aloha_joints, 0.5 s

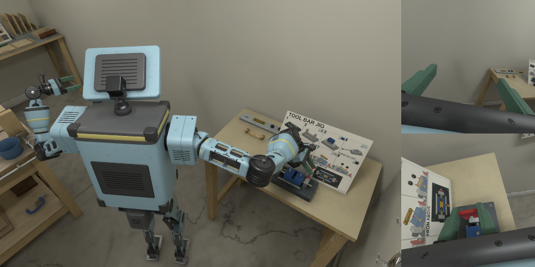R joints 103 119 -105 94 -137 85 100, 67 -834 159, -32 -61 -73, -89 47 0, 31. L joints 13 50 47 114 -66 78 -29, 363 434 423, 68 -72 -9, -73 -69 -1, 110. Torso joints 517. Base. Camera -735 -438 1125, 72 12 -69, 12 -99 -5
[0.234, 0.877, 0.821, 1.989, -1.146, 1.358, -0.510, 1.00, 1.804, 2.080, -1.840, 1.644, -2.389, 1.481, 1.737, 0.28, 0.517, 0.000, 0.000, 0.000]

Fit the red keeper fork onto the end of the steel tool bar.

[0.234, 0.877, 0.821, 1.989, -1.146, 1.358, -0.510, 1.00, 1.814, 2.058, -1.919, 1.546, -2.379, 1.416, 1.776, 0.00, 0.517, 0.000, 0.000, 0.000]
